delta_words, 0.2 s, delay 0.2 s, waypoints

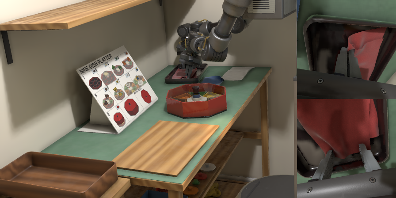R 163 674 2554, 2 100 -1, -93 2 36, 51. L 139 668 2345, -24 96 18, -88 -29 37, 2. Base. Camera 695, -3 31 95, 99 10 0

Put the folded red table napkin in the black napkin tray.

R down 4 L right 0 ccw 1 close 1 B500500501
